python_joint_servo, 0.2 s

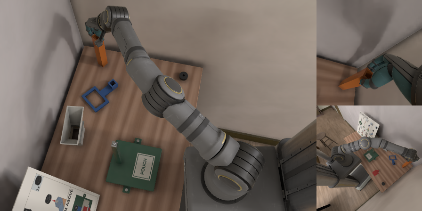R joints 34 71 -51 47 71 47 -38, 475 -504 178, 0 0 -100, 74 -67 0, 24, tips 13 18 105, 18 55 106, 4 55 105. Torso joints 558. Base. Camera 297 197 1166, -4 -40 -91, -100 1 3
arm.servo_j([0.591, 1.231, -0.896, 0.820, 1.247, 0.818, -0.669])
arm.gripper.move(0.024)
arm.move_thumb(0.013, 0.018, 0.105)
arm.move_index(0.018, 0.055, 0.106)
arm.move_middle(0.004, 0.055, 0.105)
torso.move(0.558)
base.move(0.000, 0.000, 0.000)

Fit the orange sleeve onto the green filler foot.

arm.servo_j([0.592, 1.226, -0.899, 0.816, 1.243, 0.825, -0.664])
arm.gripper.move(0.008)
arm.move_thumb(0.014, 0.033, 0.101)
arm.move_index(0.018, 0.046, 0.103)
arm.move_middle(0.004, 0.052, 0.104)
